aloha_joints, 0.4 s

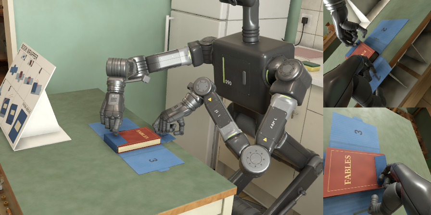R joints 84 25 -65 82 73 -80 -1, 581 -71 29, -12 -16 -98, 60 78 -20, 23, tips 17 20 106, 16 74 108, 6 43 74, -10 40 66, -22 39 60. L joints 49 15 -55 130 17 -105 46, 409 -8 -1, 7 -2 -100, -93 37 -7, 23, tips 16 -21 107, 17 -73 108, 6 -44 74, -10 -40 66, -22 -39 60. Torso joints 176. Base. Camera 1144 1033 589, -52 -78 -35, -84 54 5
[0.860, 0.258, -0.968, 2.266, 0.290, -1.829, 0.810, 0.24, 0.016, -0.021, 0.107, 0.017, -0.073, 0.108, 0.006, -0.044, 0.074, -0.010, -0.040, 0.066, -0.022, -0.039, 0.060, 1.458, 0.438, -1.128, 1.433, 1.267, -1.397, -0.022, 0.24, 0.017, 0.020, 0.106, 0.016, 0.074, 0.108, 0.006, 0.043, 0.074, -0.010, 0.040, 0.066, -0.022, 0.039, 0.060, 0.176, 0.000, 0.000, 0.000]

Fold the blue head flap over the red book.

[0.856, 0.263, -0.959, 2.232, 0.308, -1.802, 0.796, 0.24, 0.016, -0.021, 0.107, 0.017, -0.073, 0.108, 0.006, -0.044, 0.074, -0.010, -0.040, 0.066, -0.021, -0.039, 0.060, 1.454, 0.436, -1.129, 1.424, 1.265, -1.392, -0.029, 0.25, 0.016, 0.020, 0.106, 0.016, 0.074, 0.107, 0.006, 0.043, 0.074, -0.010, 0.040, 0.067, -0.021, 0.039, 0.060, 0.176, 0.000, 0.000, 0.000]
